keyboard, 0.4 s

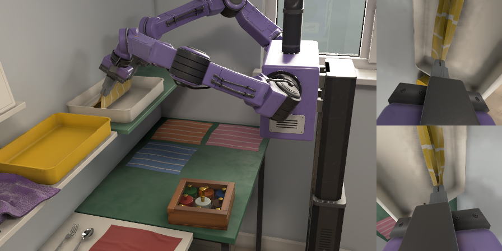R -241 500 1593, -48 87 15, -83 -50 26, 2. L -299 499 1413, -49 86 15, 82 51 -26, 2. Base. Camera 1709, -1 41 91, 100 3 0

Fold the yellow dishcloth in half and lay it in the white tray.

R> d4 f4 s1 x2 L> d4 f4 s1 x2
